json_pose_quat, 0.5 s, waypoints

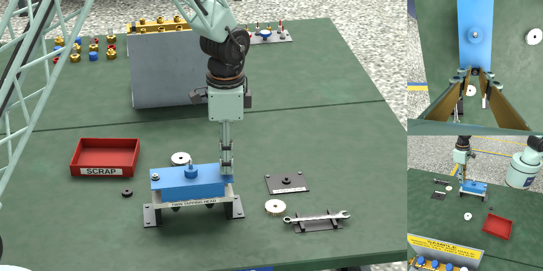R 43 -698 154, 0 0 -100, 71 -71 0, 23. Base. Camera -879 233 1137, 60 -56 -57, -69 -72 -3
{"arm": {"position": [0.043, -0.698, 0.154], "rotation": [0.001, 0.924, 0.382, 0.001], "gripper": 0.023}, "base": [0.000, 0.000, 0.000]}

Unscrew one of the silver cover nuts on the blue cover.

{"arm": {"rotation": [0.002, 1.000, -0.015, 0.000]}}
